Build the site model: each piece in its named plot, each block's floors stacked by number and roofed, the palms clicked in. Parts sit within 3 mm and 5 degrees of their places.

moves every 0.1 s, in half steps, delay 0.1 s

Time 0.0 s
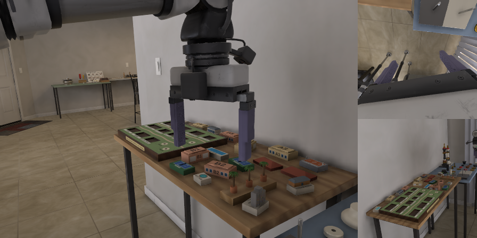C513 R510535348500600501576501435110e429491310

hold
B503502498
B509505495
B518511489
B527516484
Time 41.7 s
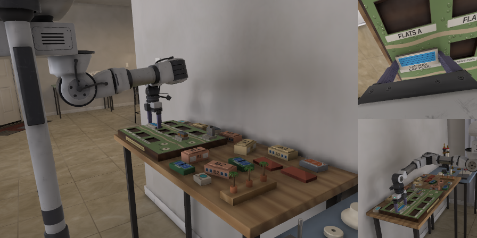C513 R465582586499600500551501414099e496509501

R500502500
R500494500
R502482501
R512470511501498498500
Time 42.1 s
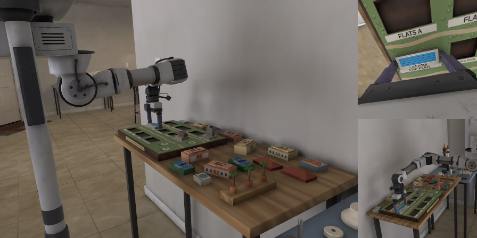C513 R465582586499600500551501414109e496509501

R529464524504494495500e492474507
R549470541506492489460
R567486560508490486460
R579498569511486486460
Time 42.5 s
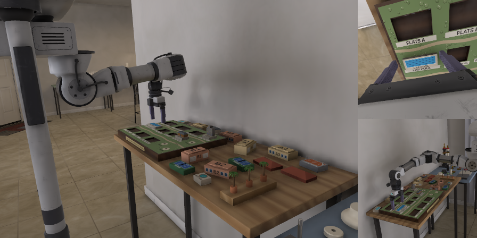C513 R471575591503600503554501416109e494505503

R582502571512486484500e478508529
R583502572513486482464e474504531
R583502572513486482500
R574512565512486484500
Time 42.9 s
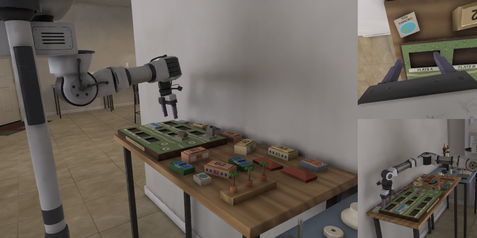C513 R488575606514598512562501422075e489507510

R561526553511488488500
R542530537509492492500
R521524518
R507514508
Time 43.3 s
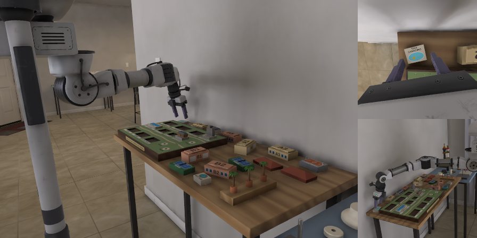C513 R501579617520596520568501427068e484513516

R503506502501500498500
R500502500
hold
hold
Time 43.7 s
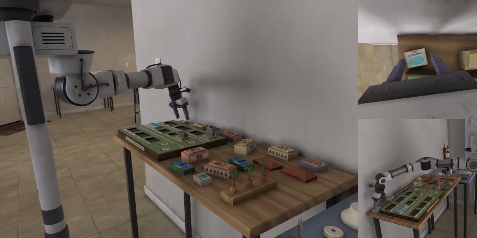C513 R502581619522595521569500427068e483515517

hold
R498500503
R498502506500498500500
R498508506
R498514503
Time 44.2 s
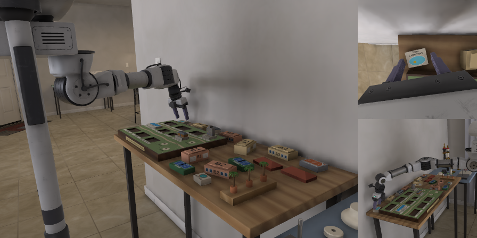C513 R502581619522595521569500428068e483515517

R499518502
R502520501e496506505
R502516501e497502500
R500510500
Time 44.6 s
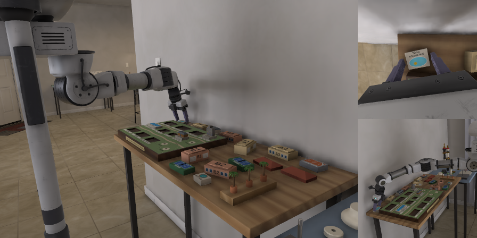C513 R502585620522595521569500428068e482517518

hold
hold
R500500500500500500480
hold
hold
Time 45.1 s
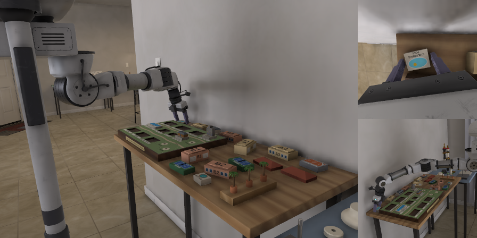C513 R502587620522595521569500428068e482517518

hold
hold
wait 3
R500490500
R500478500
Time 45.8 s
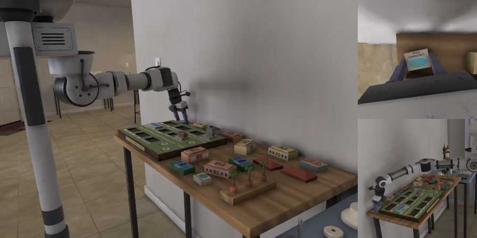C513 R502587620522595521569500428057e482517518

R500456500500498500500
R500440497500496500500
R496444489500486500500
R491460478500470500500e534468465
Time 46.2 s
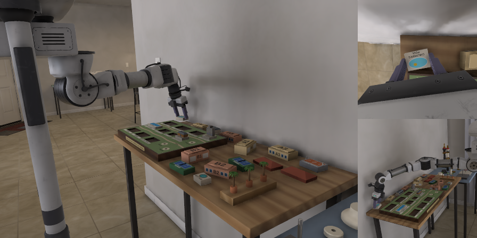C513 R502578620521595522571500429057e483513517

R485480466499450502500
R481494456499436502500
R477502450500428503500
R478502449499424502500e543506435
